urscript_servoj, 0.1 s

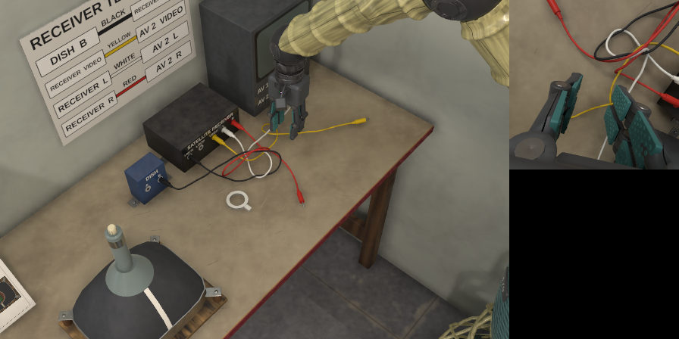R joints 144 -11 -24 110 36 -44 65, 688 -341 106, 1 4 -100, 96 -29 0, 41. Torso joints 440. Base. Camera 465 620 1119, 20 -61 -77, -96 -27 -3
servoj([2.5133, -0.1858, -0.4185, 1.9262, 0.6286, -0.7750, 1.1412])
rq_move(161)
set_torso([0.440])
set_base([0.000, 0.000, 0.0000])

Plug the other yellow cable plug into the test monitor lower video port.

servoj([2.5152, -0.1940, -0.5234, 2.0060, 0.7016, -0.7704, 1.2750])
rq_move(157)
set_base([0.000, 0.000, -0.0002])
